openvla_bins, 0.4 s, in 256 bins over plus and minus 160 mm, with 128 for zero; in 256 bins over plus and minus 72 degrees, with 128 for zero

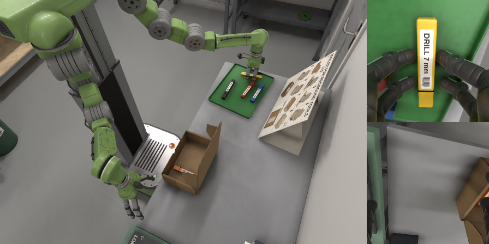R -153 280 975, 32 57 76, 21 -82 53, 126, tips 19 -74 147, 18 74 147, -18 74 147, -18 -74 147. L 379 -259 1437, 9 55 83, 35 -80 49, 21, tips 18 15 147, 18 -21 146, -18 -22 146, -18 22 146. Base. Camera 1900, -9 -55 -83

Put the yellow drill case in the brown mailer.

128 128 128 128 128 128 255 128 128 128 128 128 128 128 128 128 128 128 128 128 128 128 128 128 128 28 128 124 128 128 128 128 128 128 128 128 128 128 128 128 128
